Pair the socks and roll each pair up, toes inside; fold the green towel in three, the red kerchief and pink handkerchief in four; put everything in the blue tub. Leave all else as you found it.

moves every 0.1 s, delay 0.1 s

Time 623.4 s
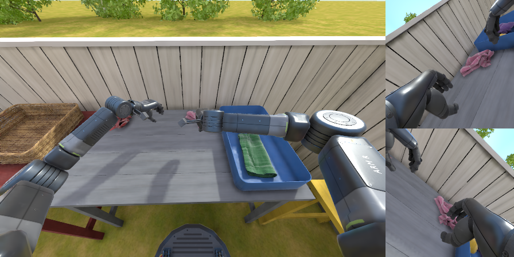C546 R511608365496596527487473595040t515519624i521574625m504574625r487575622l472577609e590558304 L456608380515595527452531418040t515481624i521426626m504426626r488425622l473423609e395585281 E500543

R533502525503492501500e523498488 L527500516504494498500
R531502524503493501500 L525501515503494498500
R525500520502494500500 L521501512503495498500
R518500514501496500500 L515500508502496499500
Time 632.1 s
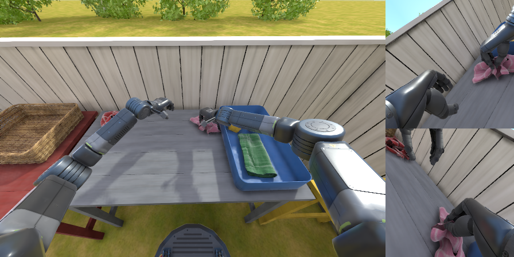C546 R514628390483595528452467581000t515543624i521551626m504550626r488547622l473549610e587566304 L467609387516592535461539416040t515481624i521426626m504426626r488425622l473423609e406590287 E500543

R492476483505503503500 L483498481503506498500
R492476484505503503500 L485499481503506498500
R493476484505503503500e509503495 L487500481503506498500
R493475485505503503500 L491500482503506498500
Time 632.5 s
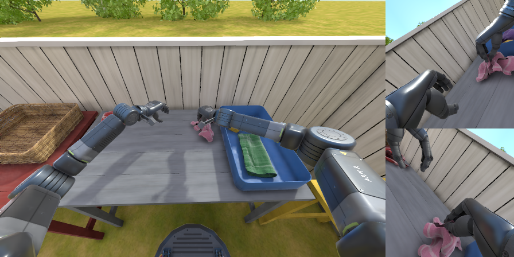C546 R511618384481592535457460581000t515543624i521551626m504549626r488547622l473549610e593570300 L461609380522590538455544422040t515481624i521426626m504426626r488425622l473423609e397591279 E500543

R493474486506503503500 L494500483502505499500
R493475486505502502500 L497499483502505499500
R493475486505502502500 L499499483502505498500
R493474487505502502500 L500499484502504498500
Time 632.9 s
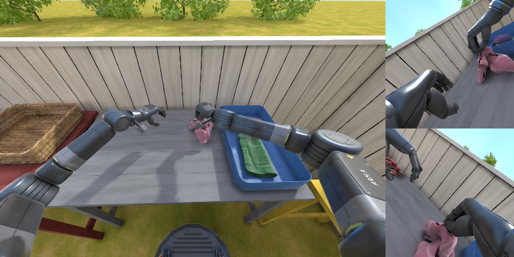C546 R508608379479588543462452579000t515543624i521551626m504549625r488547622l473549610e596571299 L458609373526588539450547427040t515481624i521426626m504426626r488425622l473423609e390590272 E500543

R493474487504502502500 L501499484502504498500
R494474488504502502500e501494501 L501500484502504498500e490495489
R494474488504502502500e500493502 L500500485502504498500
R494473488505502502500e499495502 L501501485502504498500
